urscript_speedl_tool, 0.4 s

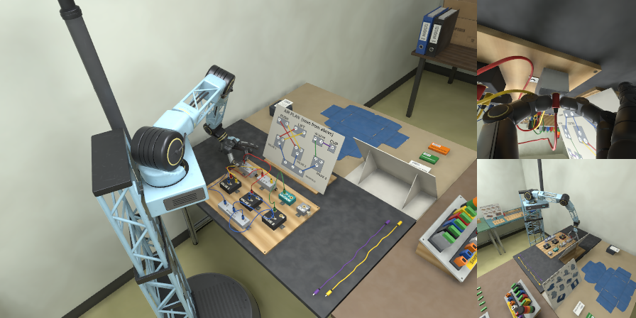R -114 1332 1495, 57 75 -35, 51 0 86, 11, tips 0 -19 157, 30 115 165, 0 15 159, -30 118 162. Camera 1393, -7 66 75, 99 11 0

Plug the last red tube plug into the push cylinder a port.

speedl(in_tool([-0.010, 0.000, -0.015, 0.00, 0.03, 0.00]), a=5)
rq_move(224)
set_thumb([0.000, -0.003, 0.000])
set_index([0.000, 0.004, -0.003])
set_middle([0.000, 0.003, 0.003])
set_ring([0.000, 0.000, 0.000])
